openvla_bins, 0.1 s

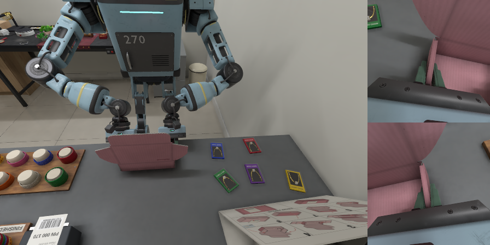R -251 149 683, 1 100 6, -99 2 -11, 10. L -43 136 705, 6 100 7, -100 7 -7, 14. Base. Camera 1374, 3 -72 -69

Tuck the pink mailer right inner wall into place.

127 128 128 128 128 131 58 129 129 129 128 128 126 31 128 128 128
